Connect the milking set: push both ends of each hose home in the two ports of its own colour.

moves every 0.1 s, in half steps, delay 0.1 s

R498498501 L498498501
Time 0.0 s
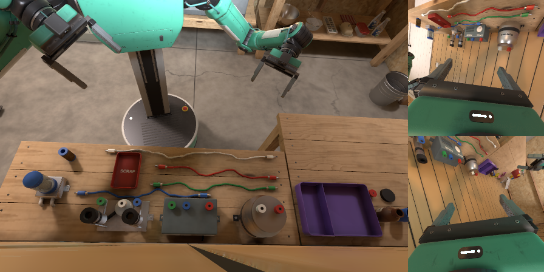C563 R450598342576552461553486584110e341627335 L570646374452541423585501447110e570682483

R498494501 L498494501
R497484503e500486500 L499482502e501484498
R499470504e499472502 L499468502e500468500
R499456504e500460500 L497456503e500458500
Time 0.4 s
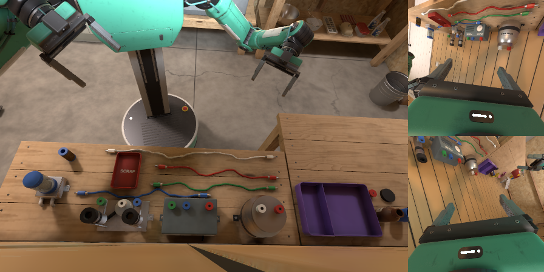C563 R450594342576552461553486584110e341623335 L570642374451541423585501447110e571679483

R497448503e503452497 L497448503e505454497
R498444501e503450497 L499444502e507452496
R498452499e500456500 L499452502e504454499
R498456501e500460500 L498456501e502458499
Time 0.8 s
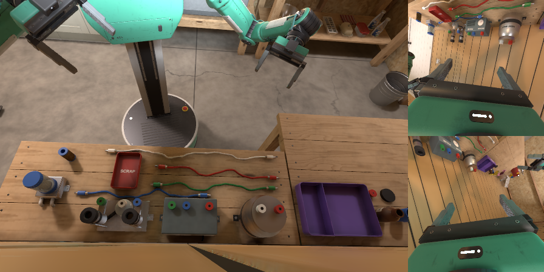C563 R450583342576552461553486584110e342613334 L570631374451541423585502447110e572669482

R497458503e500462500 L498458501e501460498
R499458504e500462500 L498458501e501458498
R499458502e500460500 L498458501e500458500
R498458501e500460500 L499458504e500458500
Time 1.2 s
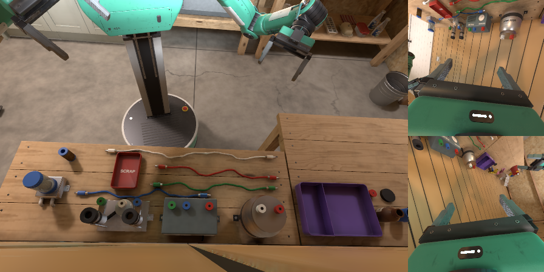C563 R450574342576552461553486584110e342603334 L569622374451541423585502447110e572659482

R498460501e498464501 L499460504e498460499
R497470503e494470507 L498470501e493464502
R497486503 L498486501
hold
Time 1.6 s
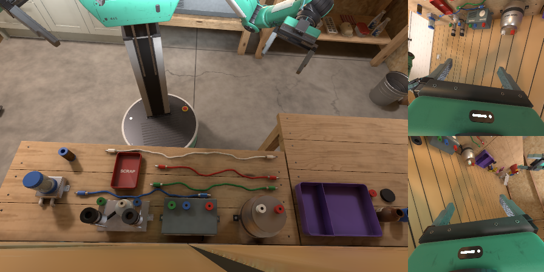C563 R450568342576552461553486584110e341597335 L570616374451542423585501447110e570652483

hold
hold
hold
hold
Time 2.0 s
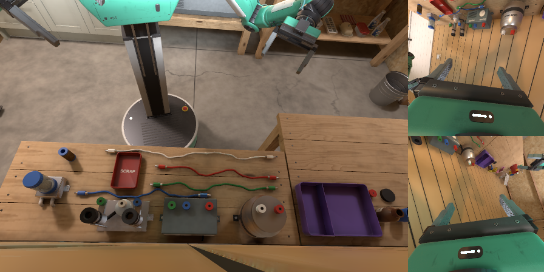C563 R450568342576552461553486584110e341597335 L570616374451541423585502447110e571653483

B501505497
B503515491
B506528484
B509539477
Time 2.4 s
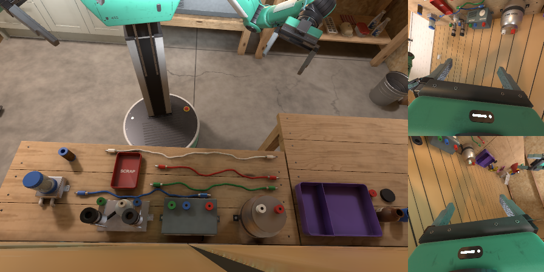C563 R451568342575552459555486583110e344597338 L572616371450542424584501445110e578653480

B511549471
B513555467
B514560465
B515561464
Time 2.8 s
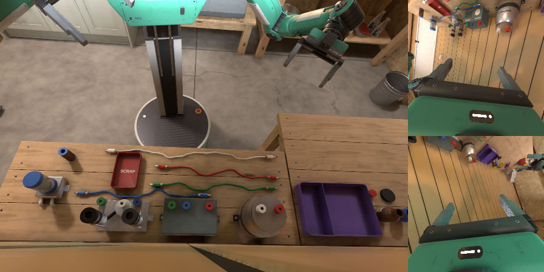C563 R467568342571552452562486577110e358597348 L589616359442541430578502437110e604653467

B514559464
B513556466
B511550470
B509541476
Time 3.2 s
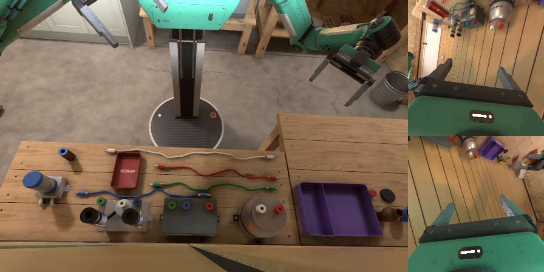C563 R481568341565552445570486570110e372597358 L605616345435541436571502430110e630653451

B507530482
B504518489
hold
hold
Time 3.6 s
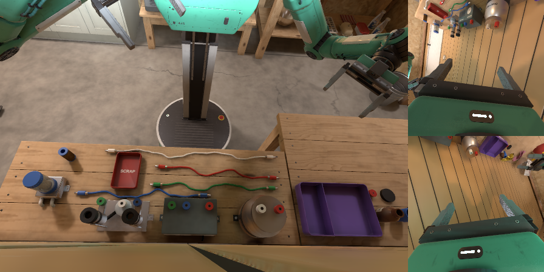C563 R486568340563552443573486567110e377597362 L609616339433541438568502427110e638653445

hold
hold
hold
hold
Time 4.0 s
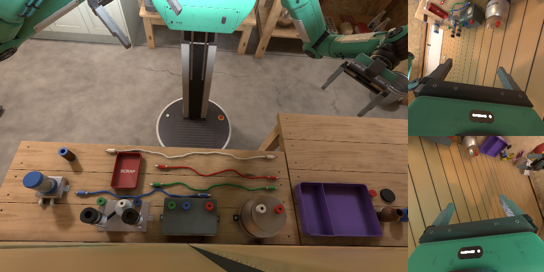C563 R485568340563552443573486567110e378597361 L609616340433541438568501427110e638653445

hold
hold
R496516508506488496500 L488504498496502508500
R500532512514474490496 L480512490492502518496
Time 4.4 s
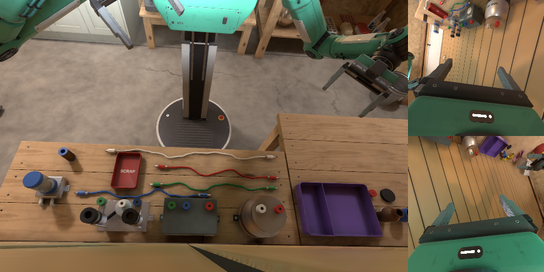C563 R485569340566553446570484570110e377599363 L608617339432539438568502427110e637654445

R498544514518464482500 L472516483487500528500
R496548516521458474495 L468520481485500534500
R494546518521456468500 L468522479485498536497
R492540516519460462497e500604574 L473520477485494536495
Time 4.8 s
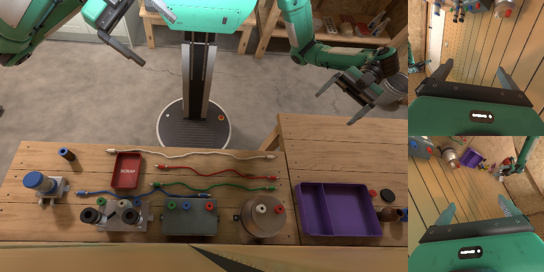C563 R485579343586545477542463583103e372618377 L602622335425516435566511426103e622665445

R490536512517468456500e516610574 L477522477485490536500
R486532508517472452500e530610573 L479524477487488534497
R482526502515480450500e542606573 L483524476489486534500
R478524495515486448495e556606573 L485524476491484534500
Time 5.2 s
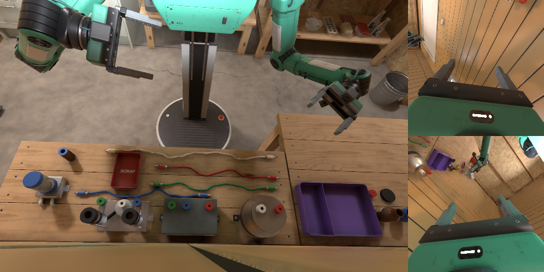C563 R481586344599513501506444582100e378641393 L598627329431490429568522430098e601674444

R474522489517494446500 L489526476493480532500
R470522481517500444500 L493528476495476530495
R465522475517508446500 L493530478497476530500
R463524469519514448495 L495532478499474528500
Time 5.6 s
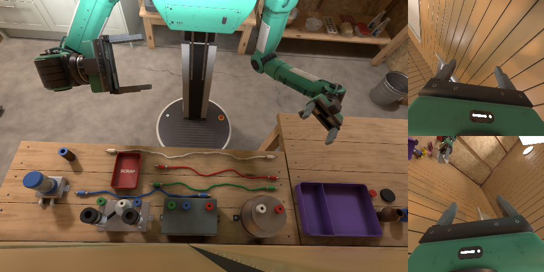C563 R474591340596471501481436575095e393661410 L596634323448472419572536441093e580678444

R459526463521520450500 L499534478501472526500
R457530459523526455500 L500536480503472524495
R453536457525530459500 L500538480505472524500
R455538459525532465500 L500536482507472522500e434492504
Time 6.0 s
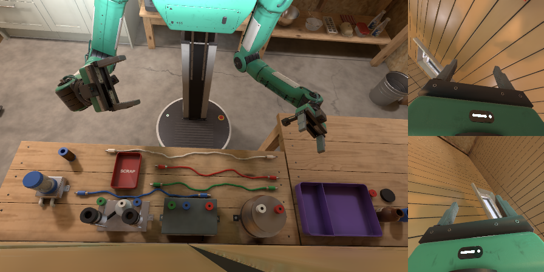C563 R464598330578442477470433568090e412673426 L595642318472466410575551458088e560678444

R473526473517520478500 L502522490506482512500e489496522
R492506492506506492497 Le541500533
R504498500500502500497 Le563502534
Le565500532
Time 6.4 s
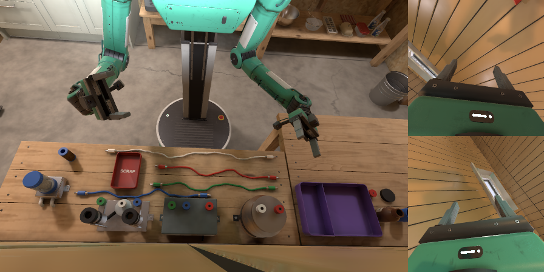C563 R460602327569437465470431566087e418675431 L596645317481468407575556465088e564678450

R492508494506506494500 L500508500502494504500e539498525
R469530475518522482500 L500526494508482512500e486496514
R451550459529536477497 L500540490514474516496e448496505
R447562457535540477500 L500542490516470516500e442494503
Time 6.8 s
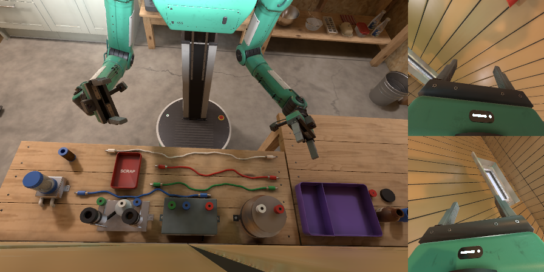C563 R455608321556435448472426561084e426677437 L596650315494472404574563477084e564677453

R447568459538540481500 L502546492516470514500
R449574463538540485500 L504548492520470512500
R453572467538540489496 L504542494518472512496e563500528
R461568475538536493500 L504540502516474510500e611500531
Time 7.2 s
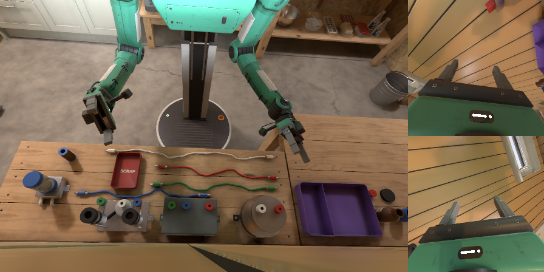C563 R443624312529450418478414545080e433677447 L596660313518485403569572502080e563676456

R464566481536532495500 L502546504520476510500e596498516
R460574483540530497500 L502546506522476509500e548500499
R456584485544532497496 L500548506526474507496e508502490
R454588491548532499500 L498546508526474507500e486504484
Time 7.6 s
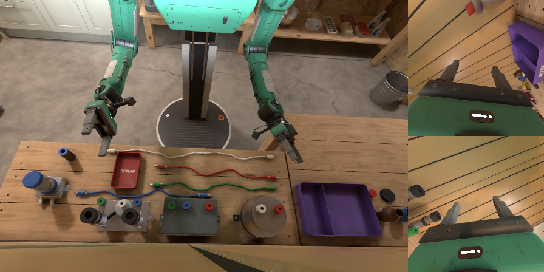C563 R435641307506477403483404522076e419674451 L597671314537503407562574527076e575676458

R458588499550530503500 L498546510526474507500
R462588505552528505500 L500546512528474507500
R468588511554526505497 L502544516528474507497
R472586517556524507500 L502542518528474505500
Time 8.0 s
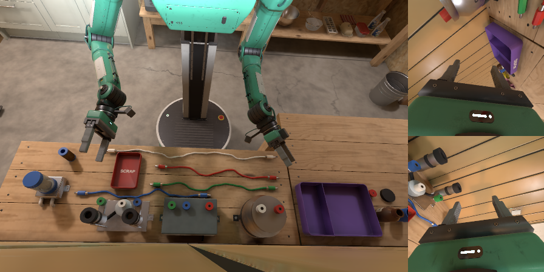C563 R426660307485515402487402487073e398666446 L596681317554523419550568553073e567677454

R473582521556522507500 L500540520530474503500
R475576527556518507500 L497538522530474503500
R477574531556516507496 L497536526530476503497
R481570538558514507500 L497534528530476503500e477500469
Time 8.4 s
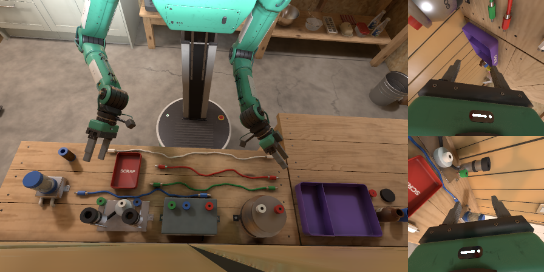C563 R421678313471551419488414450069e393664438 L595690321567540438537555575070e556677448

R483564542558512507500 L497534530532476503500e493502466
R487558544558510505500 L497528530532476501500e503504462
R489556548558508505497 L495526532532476501496e501504462
R491548550558506505500 L495522532532478501500e507504460
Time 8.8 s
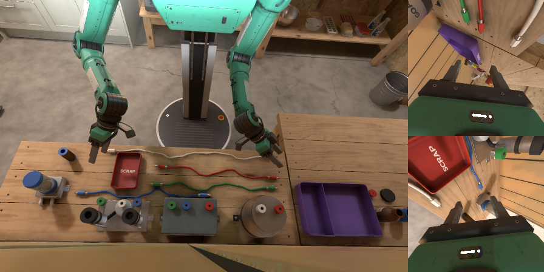C563 R418692322463579451486443419066e394664430 L594696328576553462521535591066e555678441

R493542552558506503500 L493520536534478501500e501504460
R497536554558504501500 L493518536534478501500e493502460
R499530554558502501500 L493518536532478501500e503502460
R499522546548502501500 L493516532528480501500e505500466
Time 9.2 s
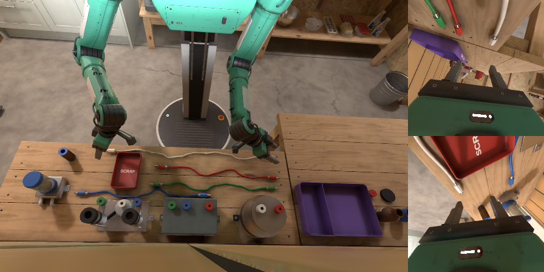C563 R416701333461591490485483403066e396665421 L592701335580560489505510599066e556678433

R501512536536502501497 L495510524522486501497
R501504522520500500500 L498504514512492500497
hold
hold
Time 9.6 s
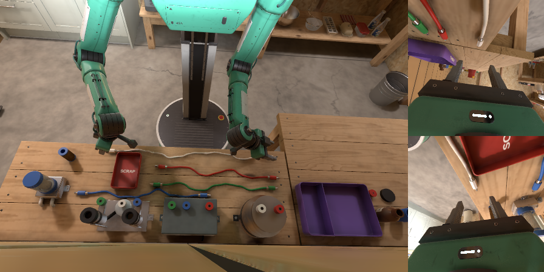C563 R416703338460592506485500401063e398666418 L591702338580560501498500600063e555678430

R502498500500500500500
R502498500
hold
hold
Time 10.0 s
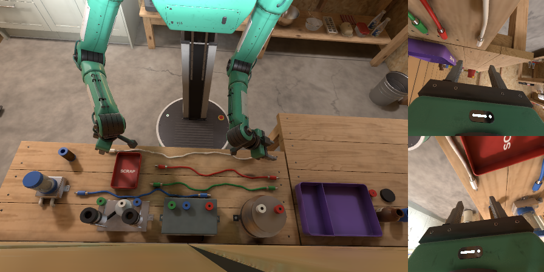C563 R416703337460592506485500401063e398666418 L591702338580560501498500600063e555678430

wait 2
L504498504
R502496504
hold
R502498502
hold
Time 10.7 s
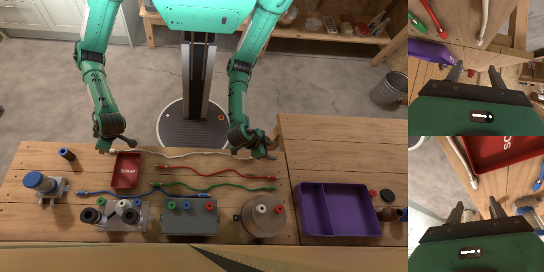C563 R416703338460592506485500401063e398666418 L591702338580560501498500600063e555678430

hold
R510520500500500496470 L508524502500500504467
R516542500498498492466 L514548502500502506463
R514546500498496492500 L512554502500502506500
R508540502500496494500 L506546502500502506500
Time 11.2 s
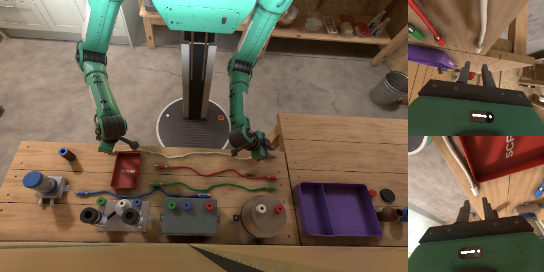C563 R418710337464593505487500401029e399667419 L593710338578563501499500600026e556678431

R506534502500498496500 L504536502
R504528502 L502530500500500502500
R502522500 L500526500
R502518502 L502520502
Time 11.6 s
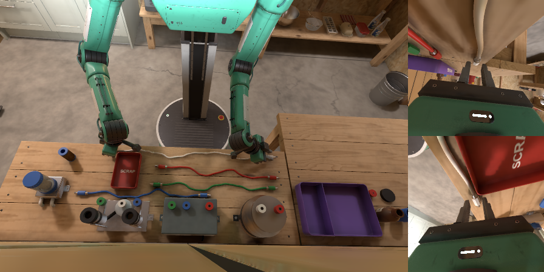C563 R419717337466594505487501401029e400667420 L593718338577564501500500600026e557678431

R502510502 L502510502
hold
hold
R500496502500500500471 L500498502500500500474
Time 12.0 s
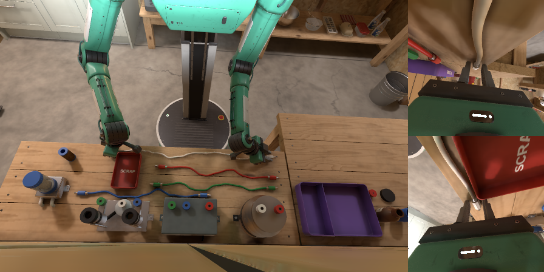C563 R419719337466594505487500401029e400667421 L593719338577564501499500600026e557678431

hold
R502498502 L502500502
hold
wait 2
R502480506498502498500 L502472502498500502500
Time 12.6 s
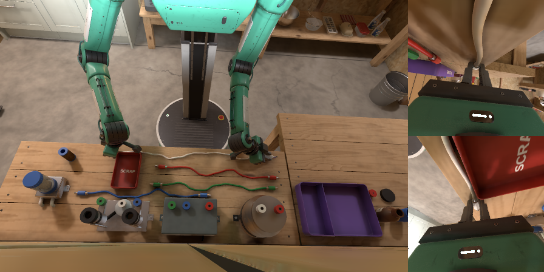C563 R419719337466594505487501401015e400667421 L593719338577564501499500600016e557678431

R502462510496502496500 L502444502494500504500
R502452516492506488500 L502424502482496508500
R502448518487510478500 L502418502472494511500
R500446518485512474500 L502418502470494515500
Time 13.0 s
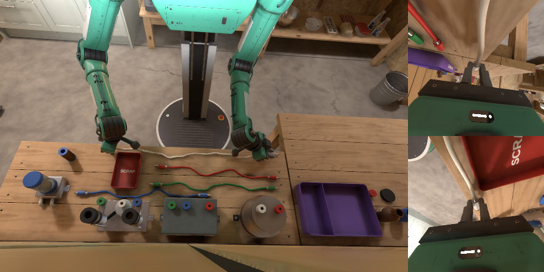C563 R419711339473596501484497401015e397666426 L593707338574567496498509600018e556678434

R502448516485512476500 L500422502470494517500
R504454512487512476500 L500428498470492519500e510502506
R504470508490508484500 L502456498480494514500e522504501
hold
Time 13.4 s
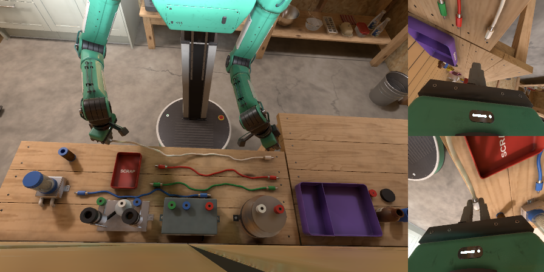C563 R419701342491599492474490404015e396666434 L593691338565574483490531595000e557678436

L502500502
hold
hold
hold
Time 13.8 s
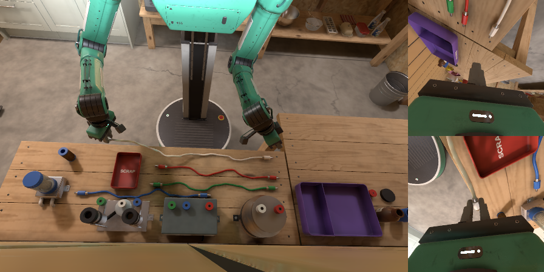C563 R419700342492599491474490404015e396666434 L593690338565574482490531594000e557678436

R502508500504498506500 L502516504506502496535
R500520496508494512500 L502534502514504490540
R500530490510490518500 L504552502522504485540
R500538490513490522500 L502562502528506483534
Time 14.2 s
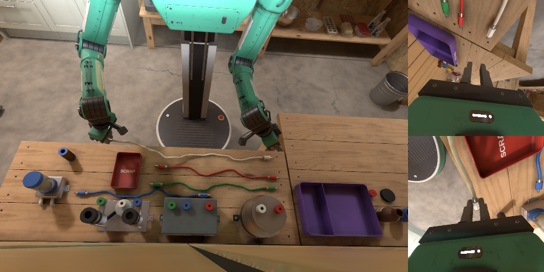C563 R419704342486599495477492403015e396666430 L593695338568572487493525597041e558679435

R500544488515488524500 L502552502530506485500
R500548488513488524500 L502532502528506487500
R500546488510492516500 L502514504520504490500
R502538490504496508500 L502504504512502496500
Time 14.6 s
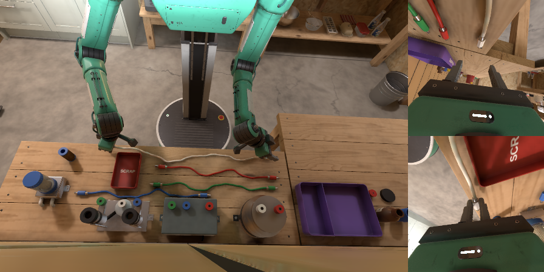C563 R419714338468595504486499401015e398666421 L593705338576565499499503600064e560679431

R502520496
hold
R500498502500500500500 L500498502500500500500
hold
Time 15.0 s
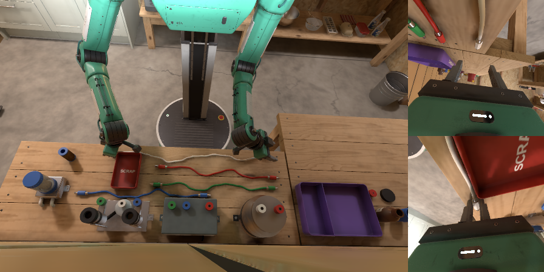C563 R419718337466594504487500401015e399667421 L593705338576564501499500600064e560679430

L502500502
hold
hold
hold
L498524498500500500462
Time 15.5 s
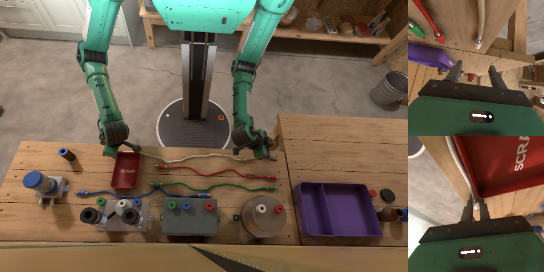C563 R419719337466594504487500401015e399667420 L593706339577564501499500600064e560679430

L494550496500498500500
L496552498
L498540500500498500500
L500532502
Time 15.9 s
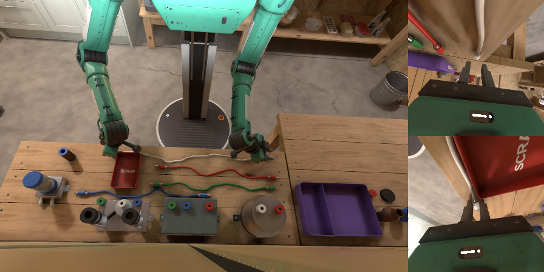C563 R419719337466594504487500401015e399667421 L592715338577564502498500600026e560679429

L502524502
L502512502
hold
hold
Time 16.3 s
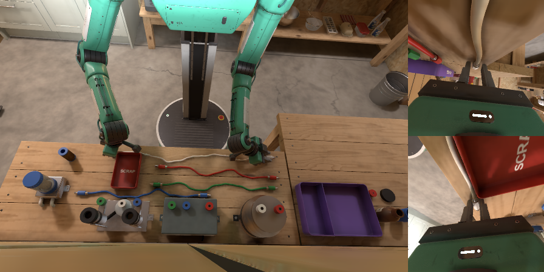C563 R419719337466594504487500401015e399667421 L592719338577564502498500600026e560679429

L500498502500500500474
hold
hold
hold
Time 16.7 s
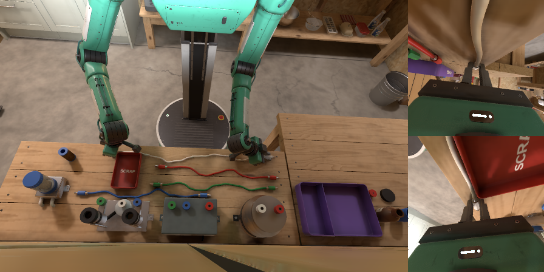C563 R419719337466594504487500401015e399667421 L592719338577564502498499600016e560679429

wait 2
R502482506 L502472502496500502500
R502464512496502496500 L502444502492498504500
R502452516492506486500 L502426502484496508500
R504448518489510478500e491498538 L502418504474496511500
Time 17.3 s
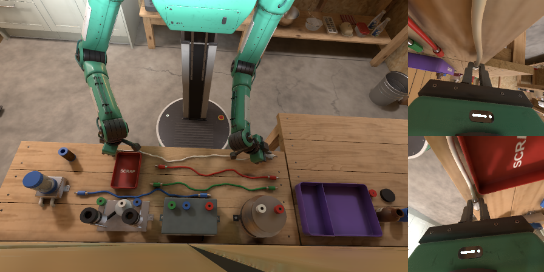C563 R419714339469595503486498401015e397666424 L592711338575566500497504600016e559679431

R504446516485512476500 L502418502468494515500
R504450516485512476500 L502422502468494517500
R504454514485512476500 L500428500470494519500
R504456512487512476500 L498432494471494521500
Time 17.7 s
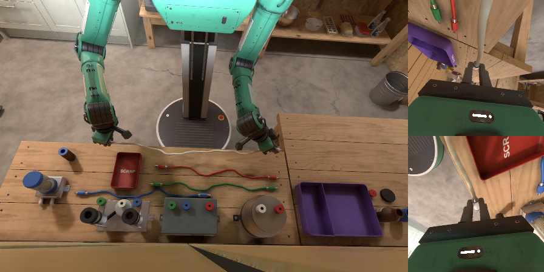C563 R419703342487599494477491403015e395665433 L592694338567573486491526596016e557678435

R508460510487512476500 L494438486471492521500
R514464508485512476500 L491444478473492523500e495500476
R518466506485512476500 L487448468475494525500e511502462
R520466504487512476500 L485450460475494525500e505500454
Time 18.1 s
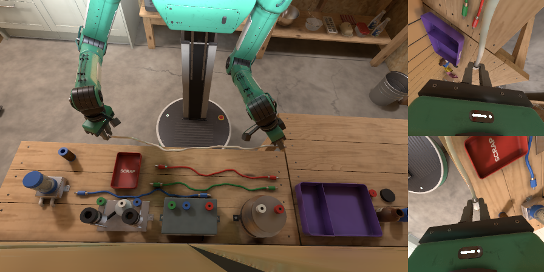C563 R421694344505598483466486407015e397666441 L590681334555579474480543588016e556678430

R522470503487512476500 L481454454475492527500e507498448
R524472501485512476500 L475458447477492529500e503496444
R526476499485512476500 L475464443479494530500e497494440
R528478495485510476500 L473468439481494530500e503492438
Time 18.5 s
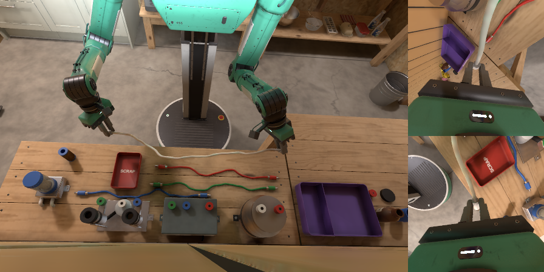C563 R426688344521594471455483412015e403668448 L585671322540583462465552578016e556677418

R528480483485510476500 L472470435483492532500e496488438
R531482465485512476500e544520491 L472474433483492534500e497486440
R531486443487512476500e547524467 L470480431483492534500e501486444
R530488423485512476500e543522447 L470482431485492534500e509486446
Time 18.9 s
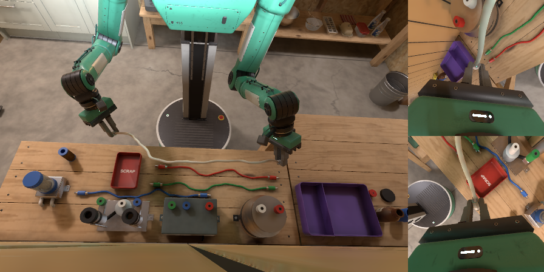C563 R432684338535585459445484418015e412673446 L579666308522585453448551568016e556675405

R528490407485510478500e540520435 L472486433489494532500e509484450
R528492399485510478500e540516427 L474490437491494530500e497484454
R525494397486510480500e540512425 L473492445491492530500e497484462
R522500399486510480500e540510425 L475494451493492530500e507488468
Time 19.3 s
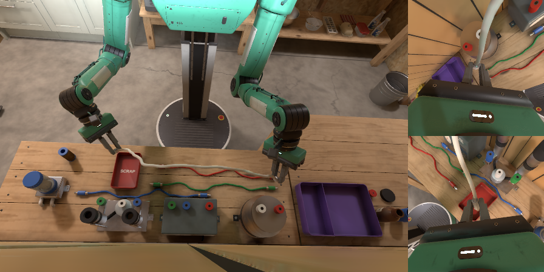C563 R437683317545573448436486425015e421676431 L572663293505585447433542561016e556671395

R522506399486510480500e540506429 L479498455493494528500e499488470
R520512398486512480500e540502431 L481502458495494528500
R520522404487512478500e541500439 L481504460497492532500
R518532412485512476500e543498449 L481506464499490534500e495486474
